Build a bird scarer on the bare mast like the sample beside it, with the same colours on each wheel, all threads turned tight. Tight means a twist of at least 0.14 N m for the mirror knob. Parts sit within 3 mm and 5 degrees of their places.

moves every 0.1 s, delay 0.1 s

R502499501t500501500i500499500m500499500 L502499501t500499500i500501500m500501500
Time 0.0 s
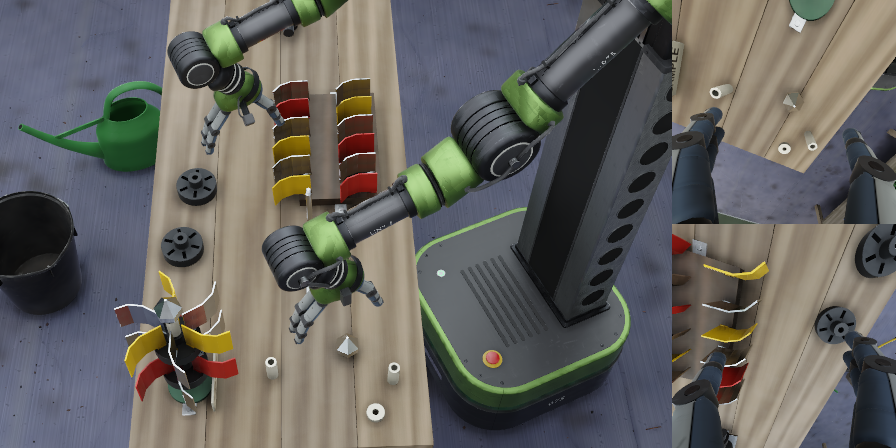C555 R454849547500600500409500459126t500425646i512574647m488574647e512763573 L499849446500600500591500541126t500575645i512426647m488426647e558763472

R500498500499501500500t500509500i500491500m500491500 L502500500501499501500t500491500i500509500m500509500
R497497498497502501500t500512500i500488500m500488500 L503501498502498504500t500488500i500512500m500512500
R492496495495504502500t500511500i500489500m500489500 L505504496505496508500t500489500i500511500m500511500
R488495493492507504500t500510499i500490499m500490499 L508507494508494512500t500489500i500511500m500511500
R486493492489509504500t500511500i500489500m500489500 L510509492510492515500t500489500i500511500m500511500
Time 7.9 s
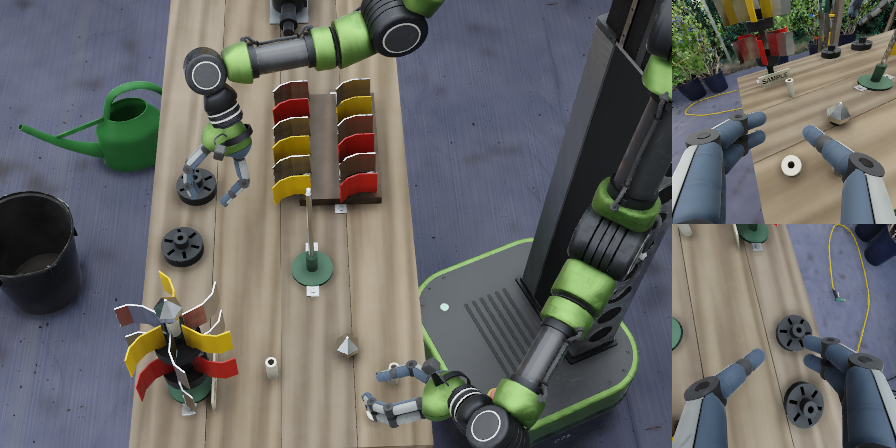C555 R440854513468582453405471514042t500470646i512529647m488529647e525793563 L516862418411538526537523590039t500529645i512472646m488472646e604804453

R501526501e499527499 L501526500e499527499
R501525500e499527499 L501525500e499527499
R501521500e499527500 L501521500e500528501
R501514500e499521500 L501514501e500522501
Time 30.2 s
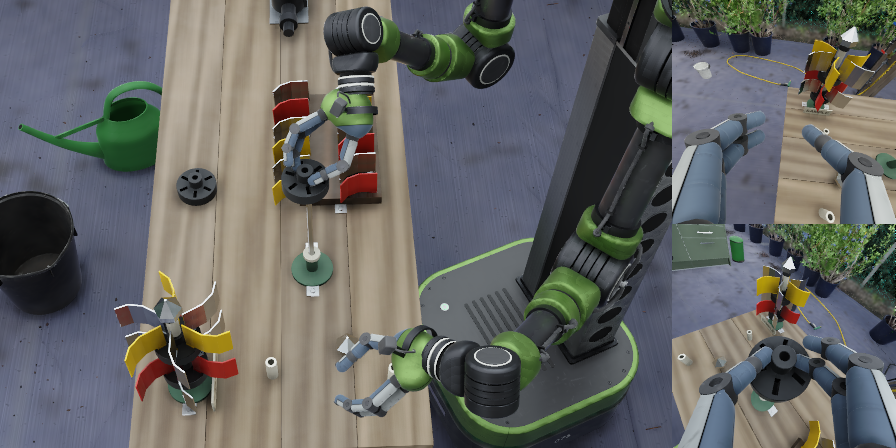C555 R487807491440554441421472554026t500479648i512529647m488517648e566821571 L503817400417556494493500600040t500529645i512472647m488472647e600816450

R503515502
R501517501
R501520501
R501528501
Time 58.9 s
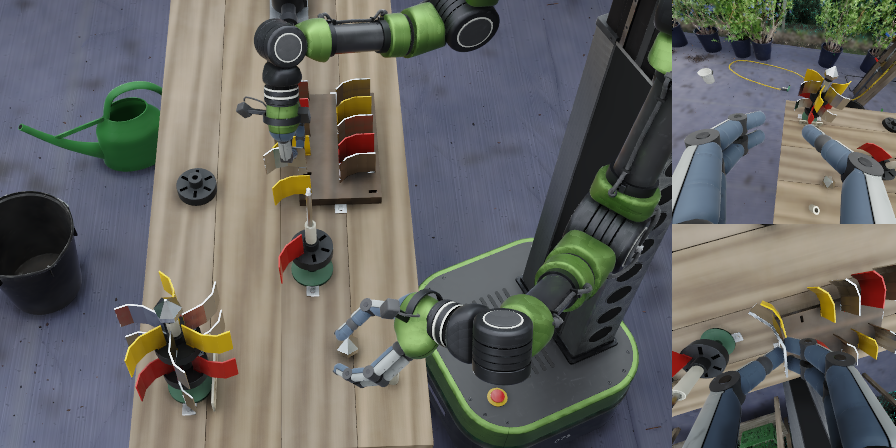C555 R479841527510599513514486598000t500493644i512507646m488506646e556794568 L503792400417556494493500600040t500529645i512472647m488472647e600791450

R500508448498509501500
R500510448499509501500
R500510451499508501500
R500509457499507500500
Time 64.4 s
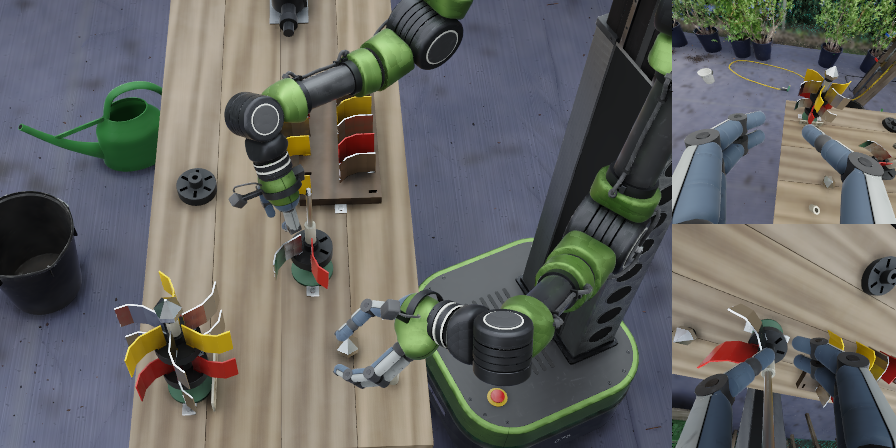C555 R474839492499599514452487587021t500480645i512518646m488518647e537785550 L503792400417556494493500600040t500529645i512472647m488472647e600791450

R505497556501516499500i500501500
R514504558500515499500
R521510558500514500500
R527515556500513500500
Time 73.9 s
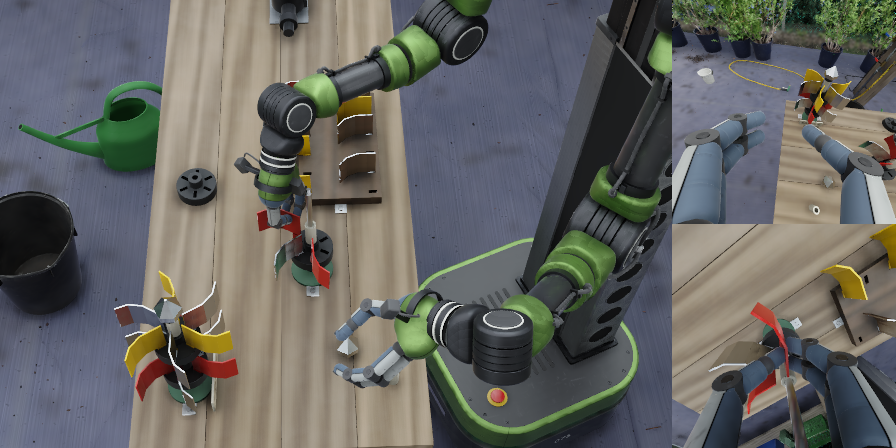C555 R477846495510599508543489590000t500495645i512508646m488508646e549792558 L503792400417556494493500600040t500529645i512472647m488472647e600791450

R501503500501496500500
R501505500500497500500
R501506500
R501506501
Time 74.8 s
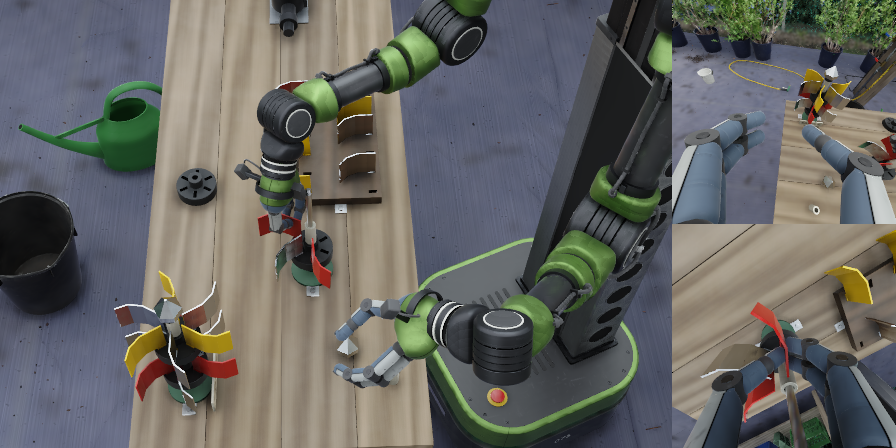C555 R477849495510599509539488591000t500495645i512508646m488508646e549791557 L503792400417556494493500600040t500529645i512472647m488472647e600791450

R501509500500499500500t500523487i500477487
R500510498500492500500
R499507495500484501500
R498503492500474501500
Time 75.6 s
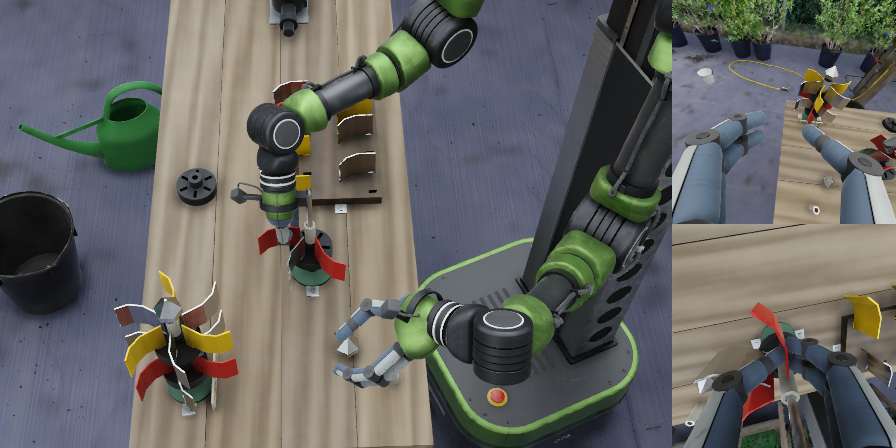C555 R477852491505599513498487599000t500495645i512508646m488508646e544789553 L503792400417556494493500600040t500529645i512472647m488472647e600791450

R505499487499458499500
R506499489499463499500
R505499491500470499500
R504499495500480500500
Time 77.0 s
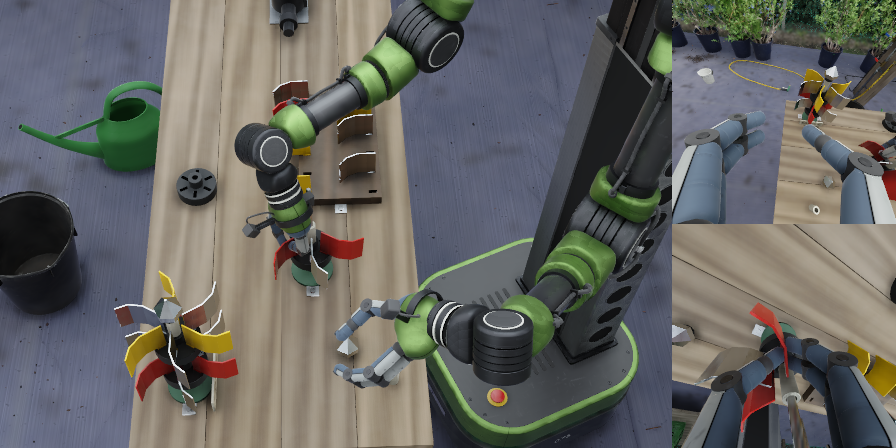C555 R479852485498599513443488581000t500493645i512508646m488508647e537784546 L503792400417556494493500600040t500529645i512472647m488472647e600791450

R498481504500502500500t500497500i500504500m500504500
R496472508500504500500t500491500i500508500m500508500
R491469517500509500500t500488500i500510500m500510500
R486470527500513500500i500507500m500507500
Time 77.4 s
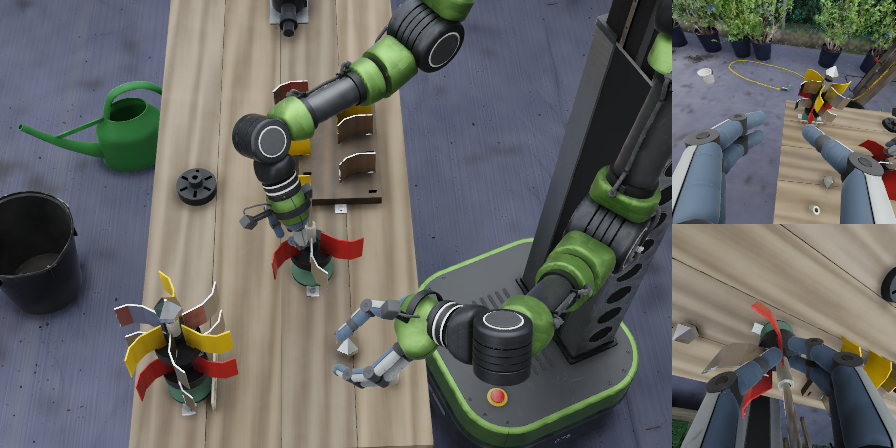C555 R478847486498599513444488582007t500489645i512513646m488512647e538785547 L503792400417556494493500600040t500529645i512472647m488472647e600791450

R485479540500517499500m500504500
R488489549500519499500
R497501555500519499500
R506509557500517499500
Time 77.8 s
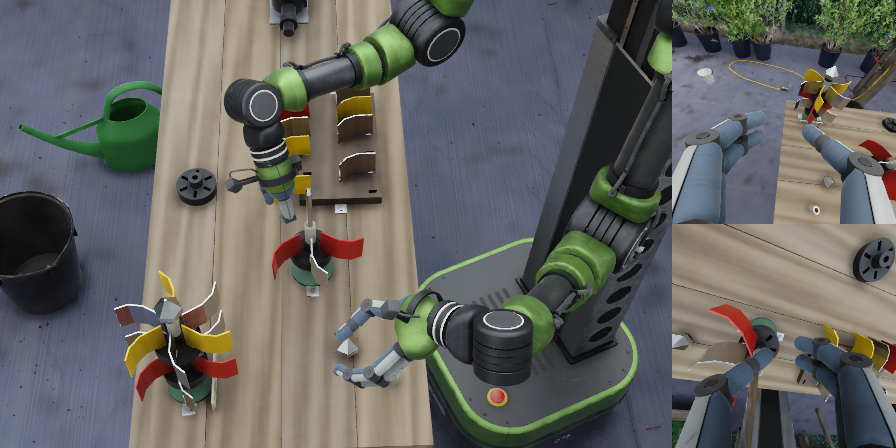C555 R473839499501599513461488592023t500479645i512520646m488519647e539787552 L503792400417556494493500600040t500529645i512472647m488472647e600791450

R517515555500515499500
R525518553500513500500
R532520549500511500500
R537520547500509500500
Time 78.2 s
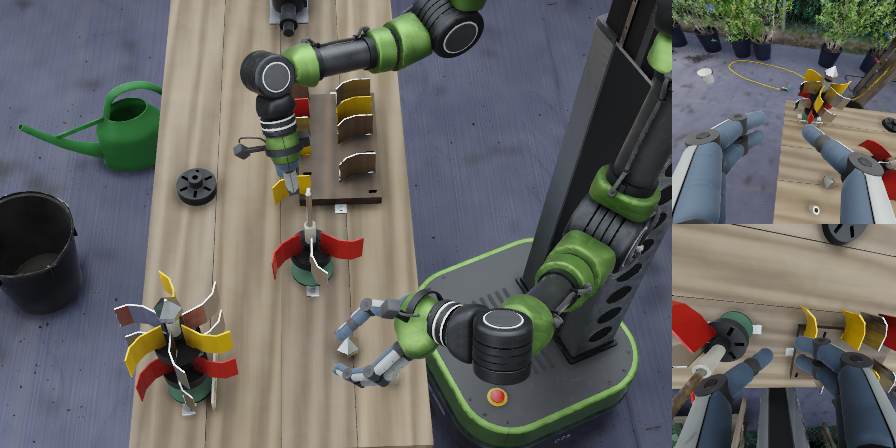C555 R478844516504599512477489597023t500479645i512520646m488520647e548792563 L503792400417556494493500600040t500529645i512472647m488472647e600791450

R541521545501508500500
R544520543501508500500
R547520542501508500500
R550519540500507500500
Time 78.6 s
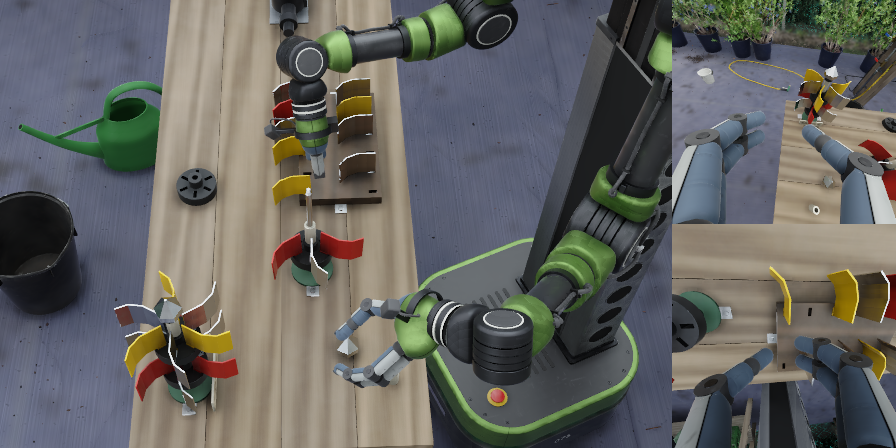C555 R492851531505599512487489598023t500479645i512520646m488520647e565796571 L503792400417556494493500600040t500529645i512472647m488472647e600791450

R550518538500506500500
R548516534500505500500
R538513526500504500500
R528509519
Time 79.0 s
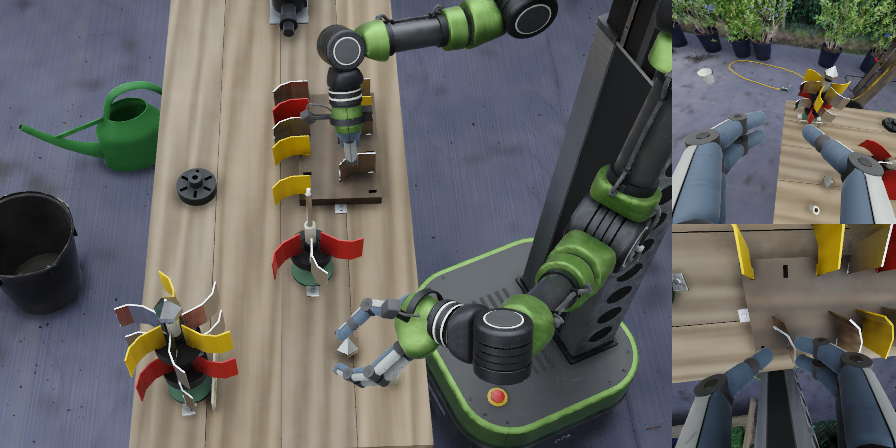C555 R506856541506599511493489599023t500479645i512520646m488520647e584796578 L503792400417556494493500600040t500529645i512472647m488472647e600791450

R516505511501502500500
hold
hold
hold
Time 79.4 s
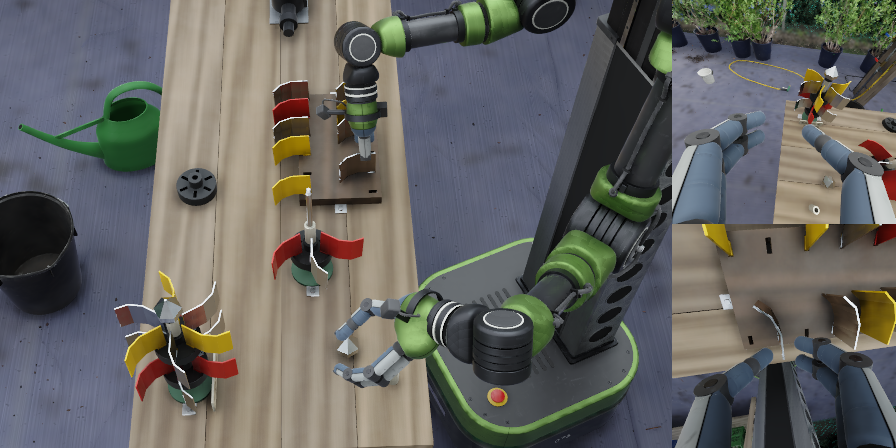C555 R513859546506599512496489599023t500479645i512520646m488520647e591794580 L503792400417556494493500600040t500529645i512472647m488472647e600791450

hold
R501503500t500504500i500496500m500495500
R501507500499500500500t500505500
R501514499i500496500m500495500
R500518500t500505500i500496500m500494500
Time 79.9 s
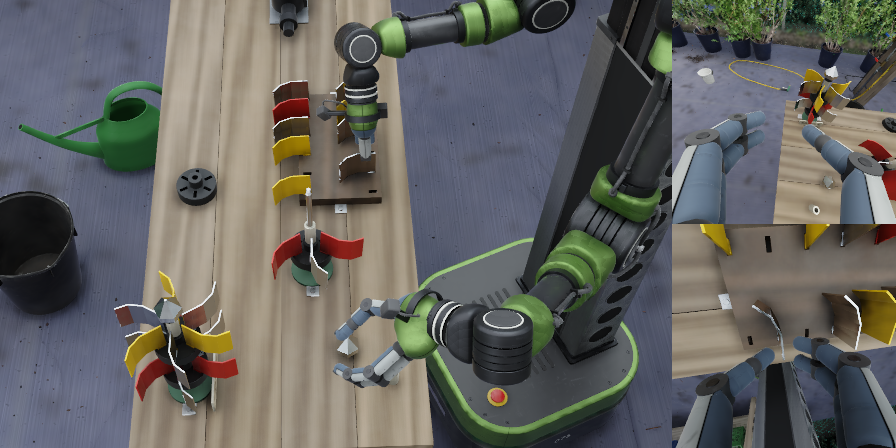C555 R513860546506599512496488599018t500482645i512517646m488517647e591794580 L503792400417556494493500600040t500529645i512472647m488472647e600791450

R500518500t500505500i500496500m500495500
R500514500t500505500i500496500m500494500
Rt500505500i500495500m500494500
R501504501t500505500i500495500m500494500
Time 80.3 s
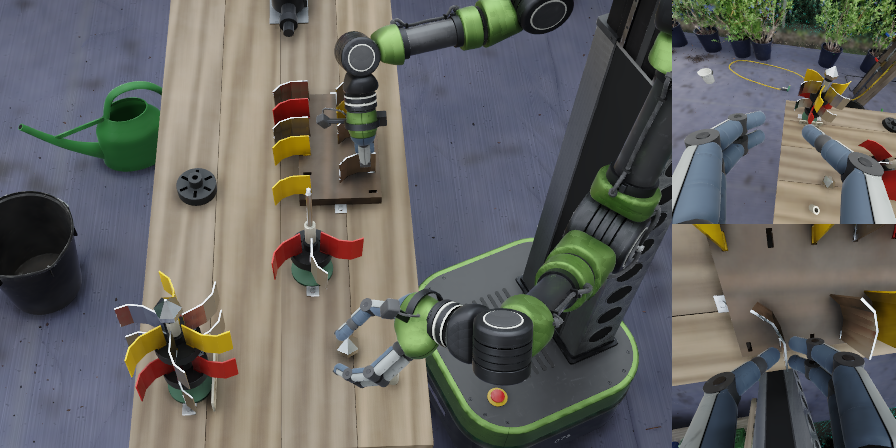C555 R513865546507599511496489599009t500487645i512514646m488512647e591795580 L503792400417556494493500600040t500529645i512472647m488472647e600791450

R501501501t500505500i500495500m500495500
Rt500499500i500495500m500499499
Rt500499500i500495500
Rt500507497i500496498m500493497
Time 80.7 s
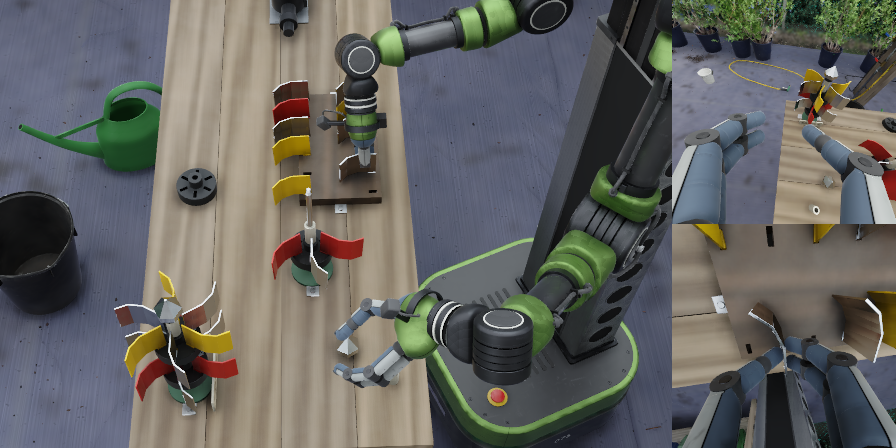C555 R513866546506599511496489599000t500491646i512509647m488508648e591795580 L503792400417556494493500600040t500529645i512472647m488472647e600791450

R501498501t500518491i500490495m500486494
R501494501t500527484i500483490m500479489
R500486500500501500500t500527483i500481489m500477488
R500477499t500526484
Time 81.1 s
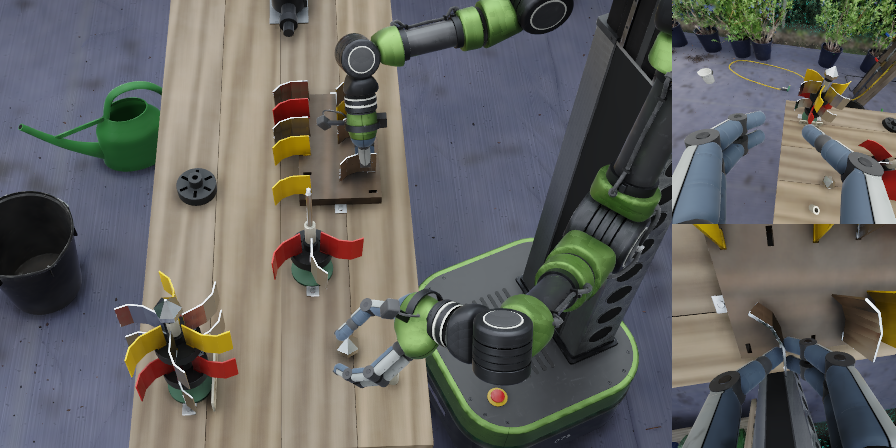C555 R513866546506599511496489599000t500492645i512507646m488506647e591795580 L503792400417556494493500600040t500529645i512472647m488472647e600791450

R497470495500503500500
R492465489500506500500
R484465480500509499500i500481490
R477468471500512499500
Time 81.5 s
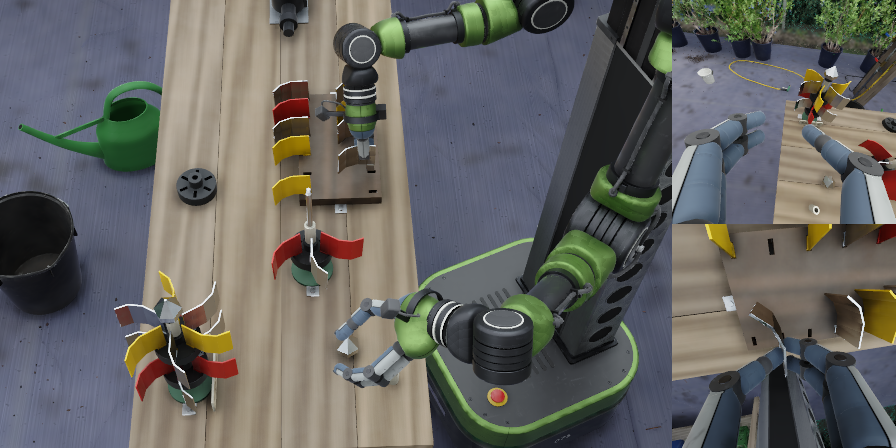C555 R512857544507599511499489599000t500493644i512507646m488506646e591795580 L503792400417556494493500600040t500529645i512472647m488472647e600791450

R472473464500513499500
R470478460500513500500
R469483458500512500500
R469487457500512500500
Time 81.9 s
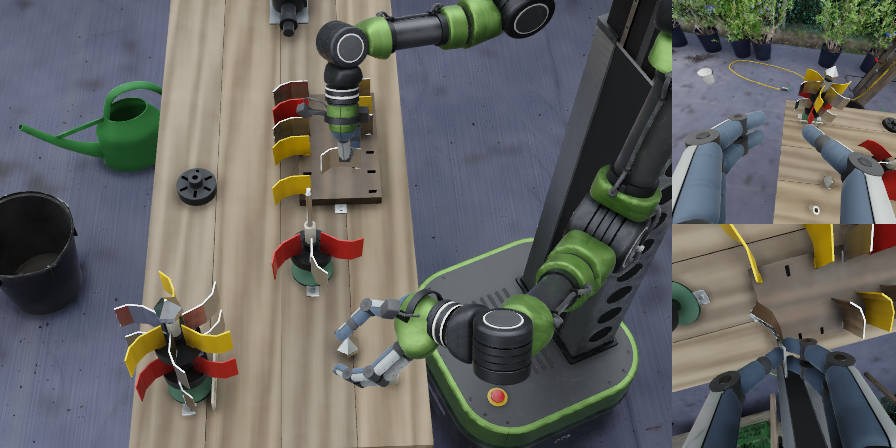C555 R503848534509599510512488599000t500493644i512507646m488506646e580796578 L503792400417556494493500600040t500529645i512472647m488472647e600791450

R468490456500511500500
R468493455500511501500
R467495454500511501500
R468498453500511501500
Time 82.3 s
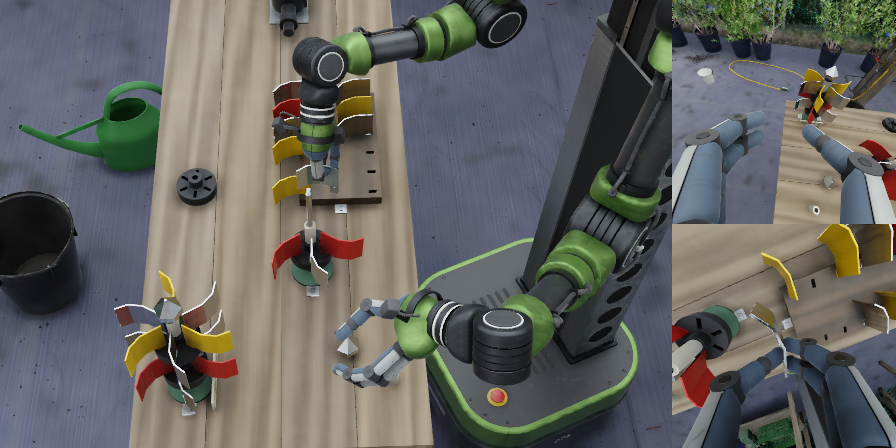C555 R494845521511599510523488596000t500493644i512507646m488506646e567796571 L503792400417556494493500600040t500529645i512472647m488472647e600791450

R470500454500510501500
R474502457500509501500
R480503465500507502500
R486503475500505501500
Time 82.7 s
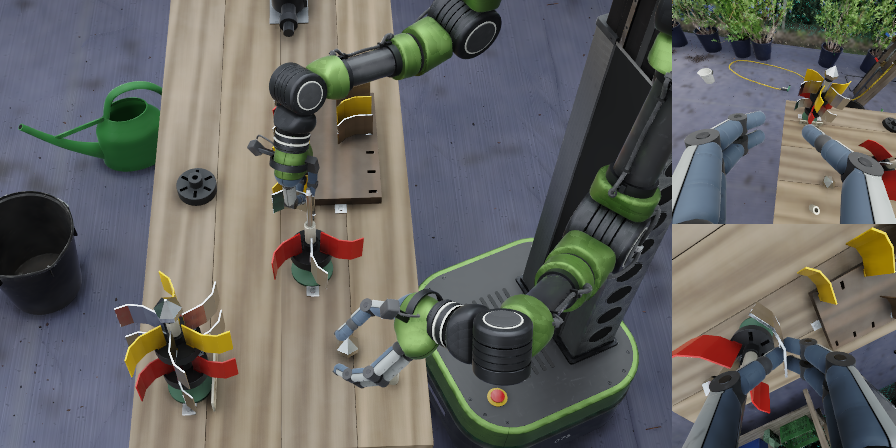C555 R482845504511599509536487592000t500493644i512507646m488506646e555794563 L503792400417556494493500600040t500529645i512472647m488472647e600791450

R492502486500503501500
hold
hold
hold
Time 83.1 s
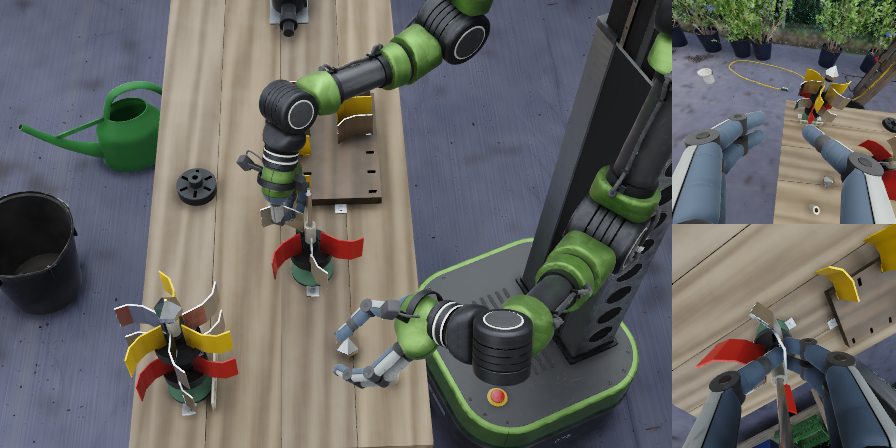C555 R479846497511599509540487591000t500493644i512507646m488506646e550792558 L503792400417556494493500600040t500529645i512472647m488472647e600791450

Rt500525485i500480489
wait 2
R499499499499500500500
R498499497498500499500
R496500496
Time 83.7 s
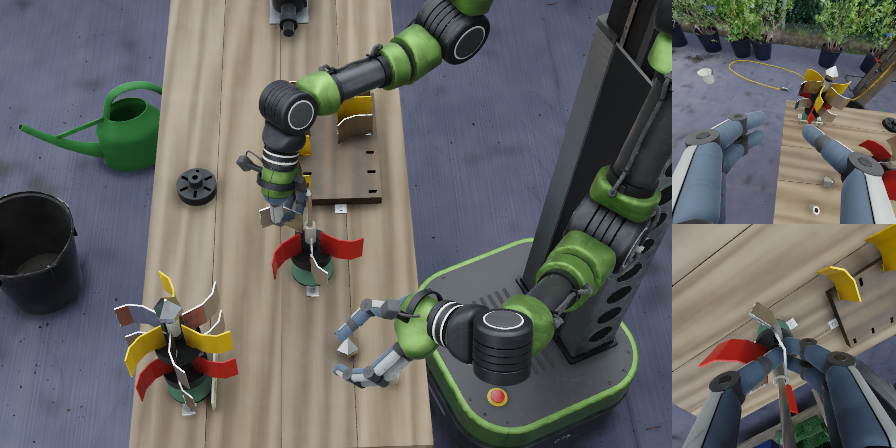C555 R478846497511599509540488591000t500493644i512507646m488506646e550792558 L503792400417556494493500600040t500529645i512472647m488472647e600791450

R497501497498499499500
R499502498499499499500
R500503500
R501504501
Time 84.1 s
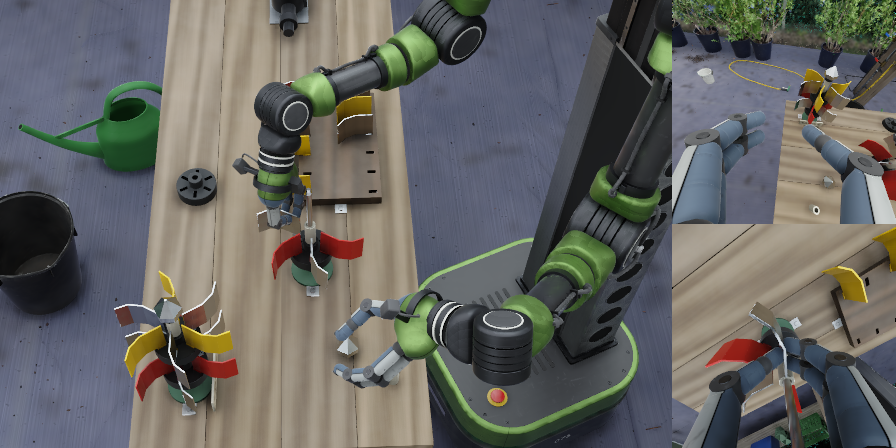C555 R477846495512599507540489591000t500493644i512507646m488506646e549791558 L503792400417556494493500600040t500529645i512472647m488472647e600791450

R501505501
R501506501
hold
hold
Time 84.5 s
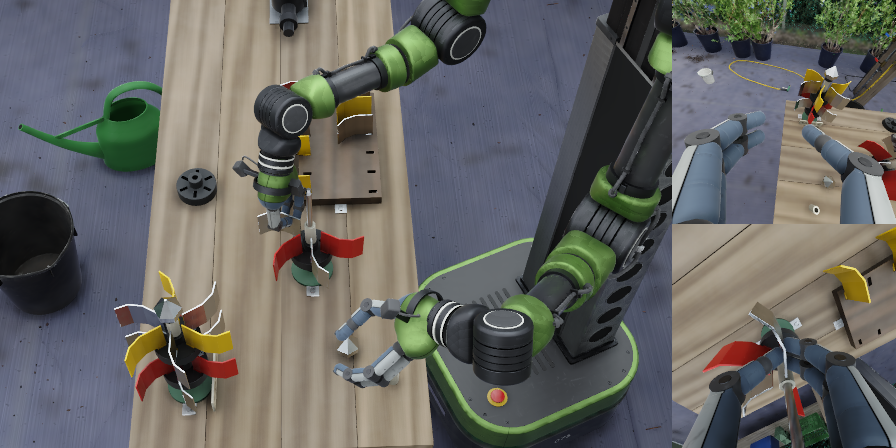C555 R477848495512599507539489591000t500493644i512507646m488506646e548791557 L503792400417556494493500600040t500529645i512472647m488472647e600791450

hold
hold
R501505501
R500509501500499500500
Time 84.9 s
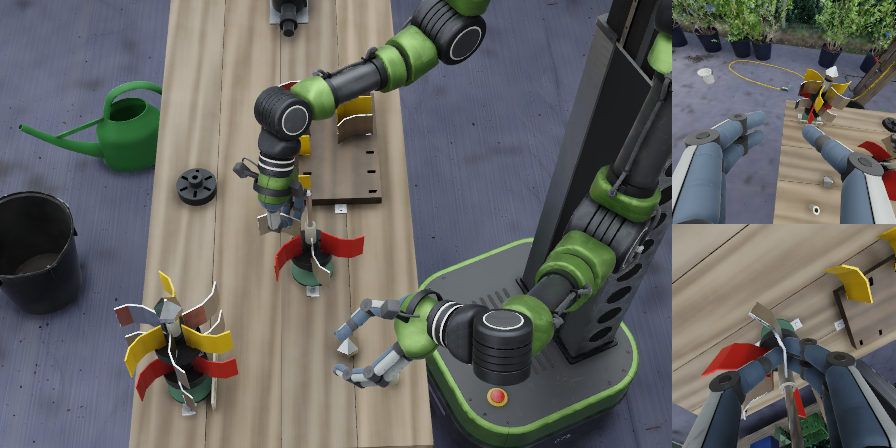C555 R477848495512599507539489591000t500493644i512507646m488506646e548791557 L503792400417556494493500600040t500529645i512472647m488472647e600791450

R500510498500492500500
R498507495500484500500
R498503491500474500500
R498501488500465500500
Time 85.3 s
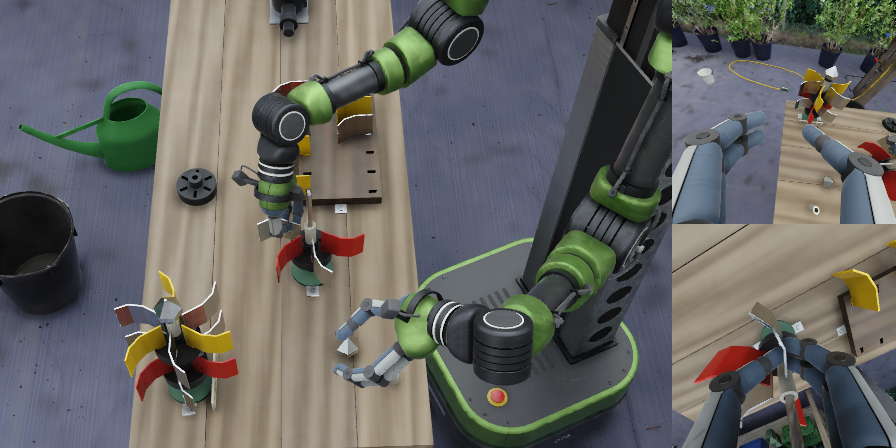C555 R477851494512599509530488595000t500493644i512507646m488506646e547791557 L503792400417556494493500600040t500529645i512472647m488472647e600791450

R499500486499459500500
R501499484499455500500
R503499485499455500500
R504499485499457500500
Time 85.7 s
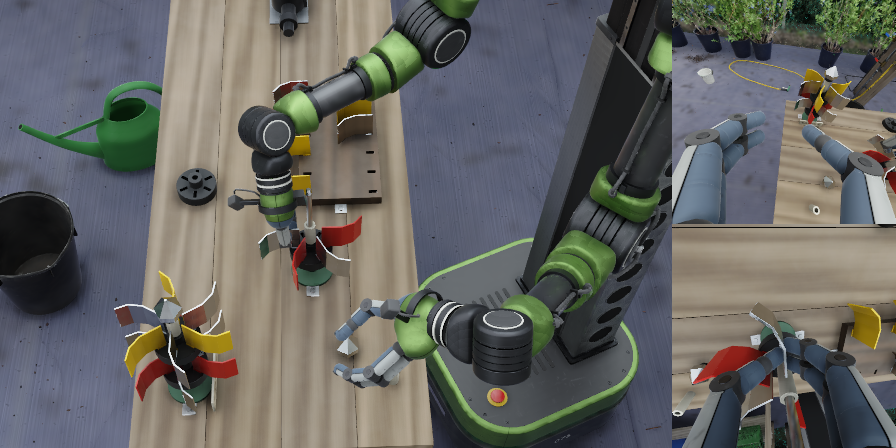C555 R476852491508599512492488599000t500493644i512507646m488506646e541787552 L503792400417556494493500600040t500529645i512472647m488472647e600791450

R505499488499462500500
R505499491500469500500
R504499495500480500500
hold
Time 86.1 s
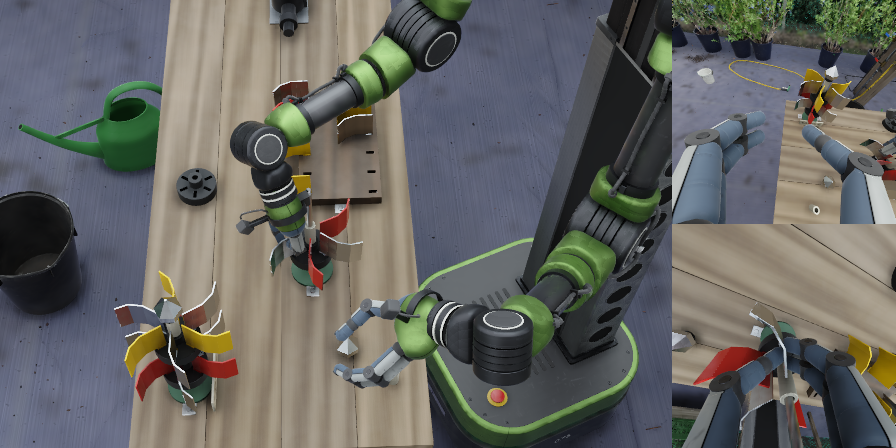C555 R478852486501599514450489586000t500493644i512507646m488506646e536784546 L503792400417556494493500600040t500529645i512472647m488472647e600791450

hold
Rt500524486i500479488m500478489
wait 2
R500500501t500513494i500489495m500489495
Rt500501500i500499500m500499500
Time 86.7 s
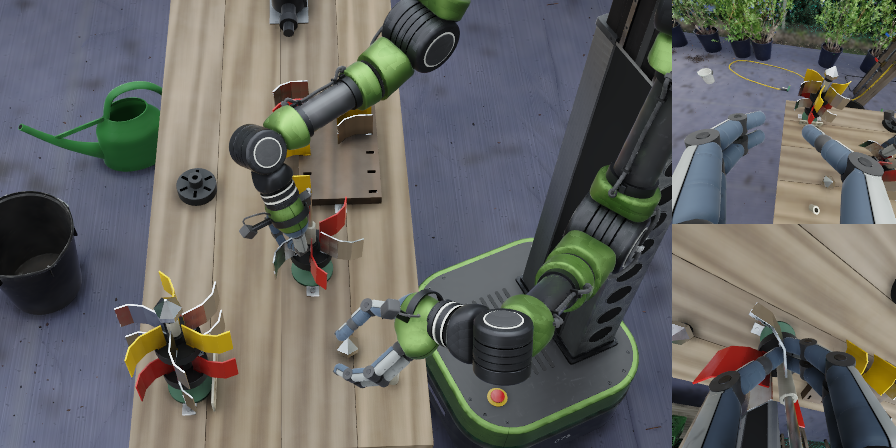C555 R478852485500599514442489581000t500493644i512507646m488506647e535783545 L503792400417556494493500600040t500529645i512472647m488472647e600791450

R500496501t500499500i500501500m500501500
R501491501t500497500i500503500m500503500
R499481503500501500500t500497499i500503499m500503499
R497473507500503500500t500492500i500508500m500510500
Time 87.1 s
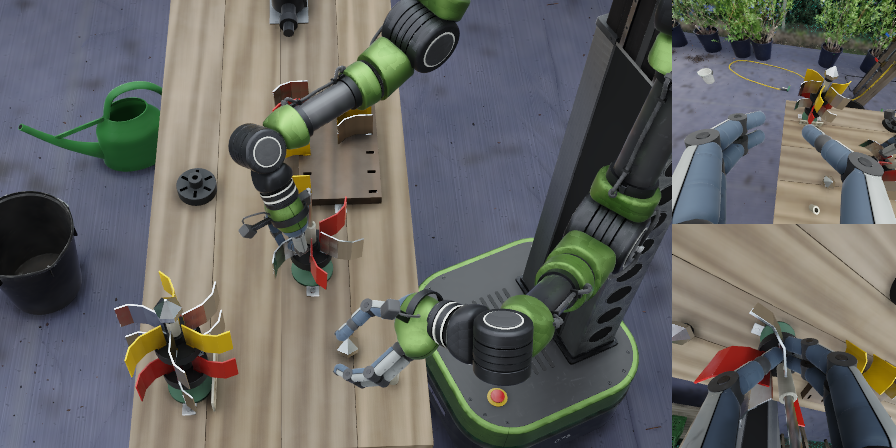C555 R478851485500599514442489581001t500490645i512509647m488508647e535783545 L503792400417556494493500600040t500529645i512472647m488472647e600791450

R492467518500507500500t500490500i500510500m500511500
R488466529500511500500
R486471541500514500500
R487478549500515500500t500498501
